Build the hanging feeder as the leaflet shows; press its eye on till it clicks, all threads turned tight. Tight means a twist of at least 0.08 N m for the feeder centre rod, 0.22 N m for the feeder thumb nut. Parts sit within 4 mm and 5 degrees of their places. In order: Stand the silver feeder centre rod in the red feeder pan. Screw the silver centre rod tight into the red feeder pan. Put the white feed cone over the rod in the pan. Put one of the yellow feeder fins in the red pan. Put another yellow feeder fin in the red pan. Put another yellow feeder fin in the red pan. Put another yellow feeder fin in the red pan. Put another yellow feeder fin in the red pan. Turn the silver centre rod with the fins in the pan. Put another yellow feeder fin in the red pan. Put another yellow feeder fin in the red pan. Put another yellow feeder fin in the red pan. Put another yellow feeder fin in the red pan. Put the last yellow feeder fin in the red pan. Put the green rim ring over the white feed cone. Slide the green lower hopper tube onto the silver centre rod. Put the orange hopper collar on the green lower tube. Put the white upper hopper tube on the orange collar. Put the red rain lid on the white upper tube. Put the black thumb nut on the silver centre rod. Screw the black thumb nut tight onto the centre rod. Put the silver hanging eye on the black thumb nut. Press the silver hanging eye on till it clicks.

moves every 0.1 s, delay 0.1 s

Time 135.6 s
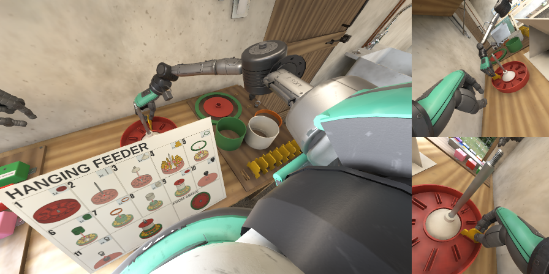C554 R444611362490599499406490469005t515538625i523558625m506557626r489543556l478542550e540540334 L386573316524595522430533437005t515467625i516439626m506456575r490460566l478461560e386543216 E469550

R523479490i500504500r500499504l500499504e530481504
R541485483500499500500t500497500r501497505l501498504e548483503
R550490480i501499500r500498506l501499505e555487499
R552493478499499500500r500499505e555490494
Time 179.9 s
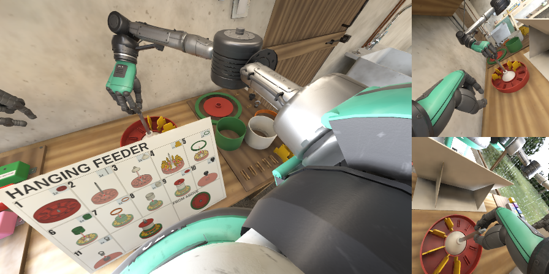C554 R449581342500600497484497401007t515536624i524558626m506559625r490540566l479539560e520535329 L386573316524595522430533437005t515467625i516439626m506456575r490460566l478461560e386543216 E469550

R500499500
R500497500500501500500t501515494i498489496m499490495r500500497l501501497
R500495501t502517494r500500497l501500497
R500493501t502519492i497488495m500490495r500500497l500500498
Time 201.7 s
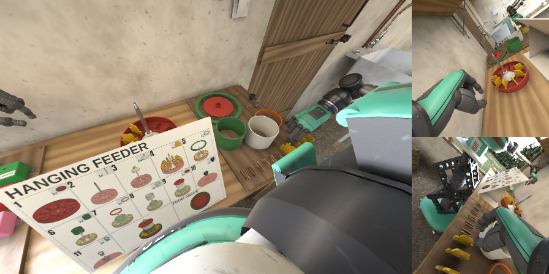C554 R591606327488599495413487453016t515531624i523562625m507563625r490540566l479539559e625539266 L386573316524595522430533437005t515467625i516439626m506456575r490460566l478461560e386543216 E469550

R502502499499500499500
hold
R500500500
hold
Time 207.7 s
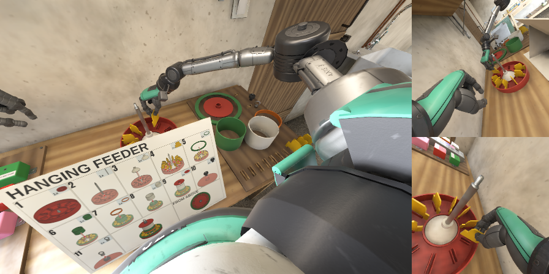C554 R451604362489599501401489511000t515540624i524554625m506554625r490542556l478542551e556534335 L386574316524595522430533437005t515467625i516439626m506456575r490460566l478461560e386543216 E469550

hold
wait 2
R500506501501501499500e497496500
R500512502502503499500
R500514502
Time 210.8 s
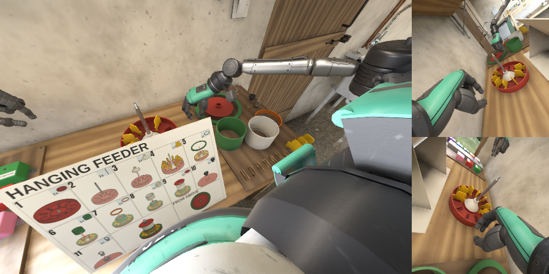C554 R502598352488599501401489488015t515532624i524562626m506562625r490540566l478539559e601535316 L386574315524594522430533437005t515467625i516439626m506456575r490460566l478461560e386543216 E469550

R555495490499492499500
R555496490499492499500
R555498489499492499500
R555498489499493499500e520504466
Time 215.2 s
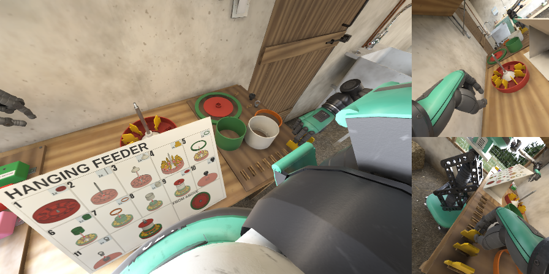C554 R600608332489599495413488453000t515538624i524552626m506553625r490540565l479539558e624538271 L386573315524595522430533437005t515467625i516439626m506456575r490460566l478461560e386543216 E469550

R484454504500503500500t502520492m499492495r500500497l501500497
R472456508500505500500m499491495r500500497l501501498
R462463511499507500500i498489496l501501498e500500502
R454473513499508500500t503520492r500500497l500500498e499503508
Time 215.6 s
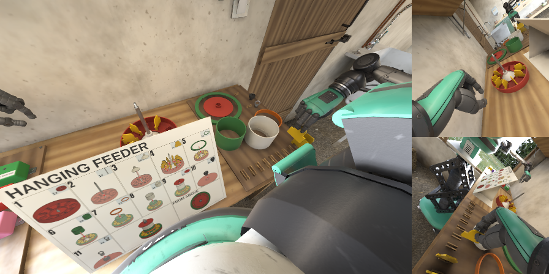C554 R589590335490599495410488459000t515539624i524552625m506553624r490540561l479540555e625537270 L386574316524595522430533437005t515467625i516439626m506456575r490460566l478461560e386543216 E469550

R450481514500508501500
R448489513500508501500r500501497l500500498
R446493513501509501500
R445497513501510501500
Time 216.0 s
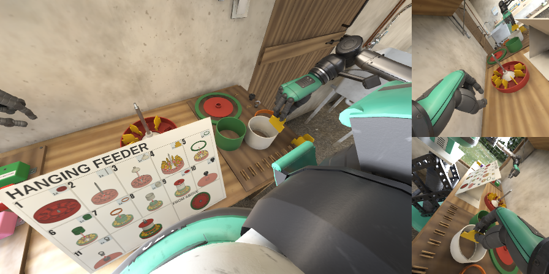C554 R567584340489599496405489470000t515539624i525551625m506553625r490541558l479540553e624537276 L386574316524595522430533437005t515467625i516439626m506456575r490460566l478461560e386543216 E469550

R445499512500511501500r499501498l500501499
R445501511500513500500
R445503511501514500500
R445505510501514501500r500501499l500501499
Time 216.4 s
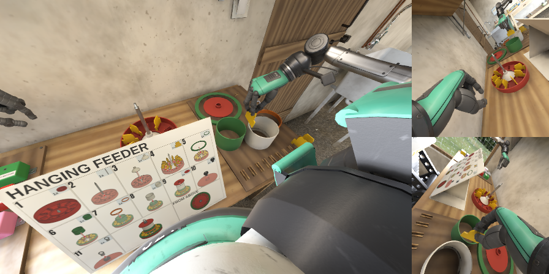C554 R543584345490599498401489488000t515538624i525551625m506553625r490542557l478541552e621535287 L386574316524595522430533437005t515467625i516439626m506456575r490460566l478461560e386543216 E469550

R445506508501514501500
R445506508501514501500
R444506508501514501500
R444506507501514501500
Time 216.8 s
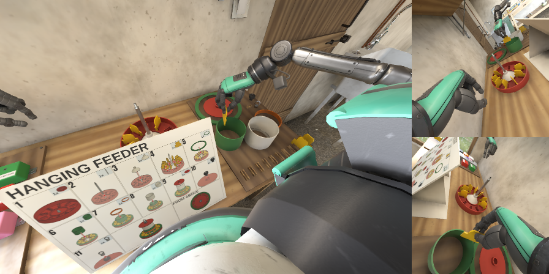C554 R519586349489599500401489509000t515539624i525551625m506553625r490543556l478542551e615534300 L386574316524595522430533437005t515467625i516439626m506456575r490460566l478461560e386543216 E469550

R444506507502514501500
R444507507501514501500
R444507507501514501500
R445509507501514500500e460498537
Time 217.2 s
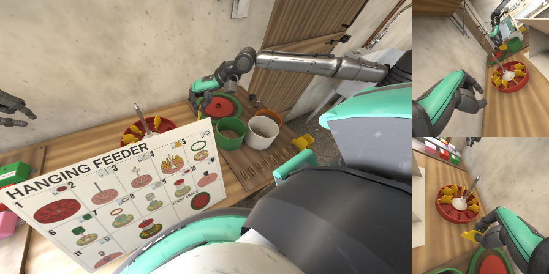C554 R495589352490599502405489530000t515539624i525551625m506553625r490543556l478542551e601535316 L386574316524595522430533437005t515467625i516439626m506456575r490460566l478461560e386543216 E469550

R445512507501515500500e455499535
R446515507501516500500t504520492i496489495
R450520506501517500500
R459522505501518500500
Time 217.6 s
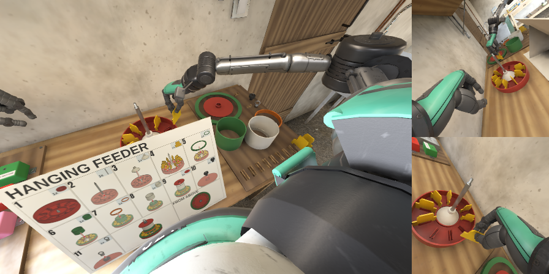C554 R472595355491599505415490551000t515538624i524551625m506553624r490543556l478542551e580536330 L386573315524595522430533437005t515467625i516439626m506456575r490460566l478461560e386543216 E469550

R470524504501517501500
R483521503501513501500
R494516501501508500500
R499509501501504500500
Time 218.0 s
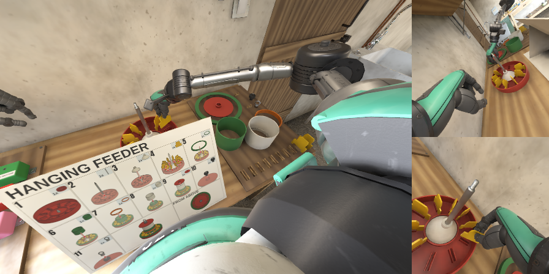C554 R463603356492599507426489567000t515538624i524551625m506553624r490543556l478542551e569542333 L386573315524595522430533437005t515467625i516439626m506456575r490460566l478461560e386543216 E469550

hold
hold
hold
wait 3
R500502500499503500500
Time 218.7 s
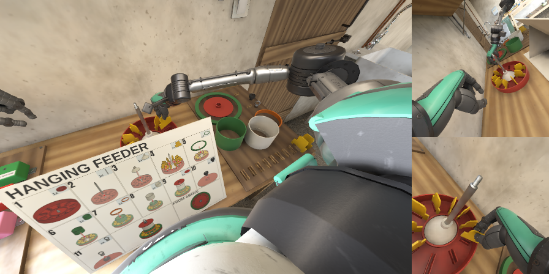C554 R463604357492599508427489568000t515538624i524551625m506553624r490543556l478542551e569542333 L386573315524595522430533437005t515467625i516439626m506456575r490460566l478461560e386543216 E469550

R500504500498506500500
R500505501498507501500
R500505501498506501500e496500501
R501510502498504500500
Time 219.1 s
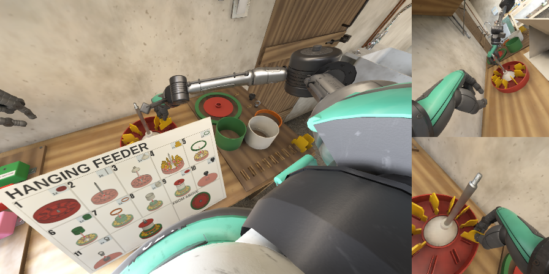C554 R463606357491599506433490574000t515538624i524551625m506553624r490543556l478542551e567543333 L386573315524595522430533437005t515467625i516439626m506456575r490460566l478461560e386543216 E469550

R502514502
R501516500
R500515499
R499509499
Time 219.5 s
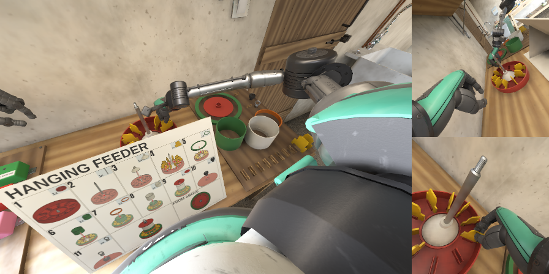C554 R463612357492600505435491575000t515538624i524551625m506553624r490543556l478542551e566546333 L386573315524595522430533437005t515467625i516439626m506456575r490460566l478461560e386543216 E469550

hold
hold
hold
R500500499t502510497i498494498m499496498
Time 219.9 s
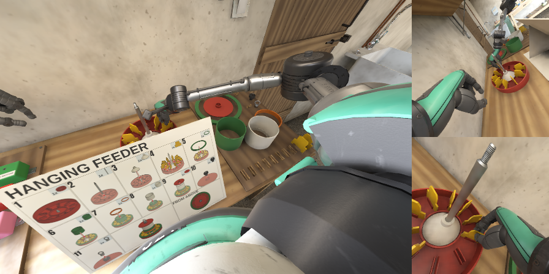C554 R463613357491600505435491575000t515538624i524551625m506553625r490543556l478542551e566546333 L386573315524595522430533437005t515467625i516439626m506456575r490460566l478461560e386543216 E469550

Rt500499500i500499500m500499500
R500499500i500501500m500501500
Rt500499500i500502500m500502500
R500498500t500499500i500503500m500502500
R501496500t500498500i500503500m500503500
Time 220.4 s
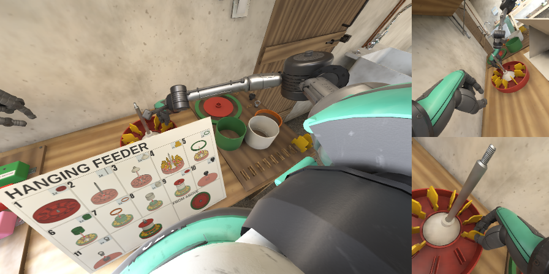C554 R463613357492600505435491575003t514536624i524554626m506555625r490543556l478542551e566546333 L386573315524595522430533437005t515467625i516439626m506456575r490460566l478461560e386543216 E469550

R502486500500499501500t501494500i500509500m500506500r500500503l500499503
R506477501500497500500t501496500m500506500r500499504
R523476505501493500500r500497504l501498506
R541481508501489500500r500498505e544483487
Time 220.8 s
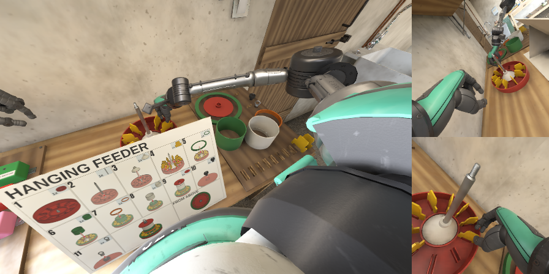C554 R468605358491599505431490572015t515532624i524562626m506562625r490541560l478540555e573542332 L386573315524594522430533437005t515467625i516439626m506456575r490460566l478461560e386543216 E469550

R551485510500489500500r500500504l500500503
R554487509500490500500r500500504l500500502
R555491507500490500500r500500502l500500502
R554491506500491500500r500500502
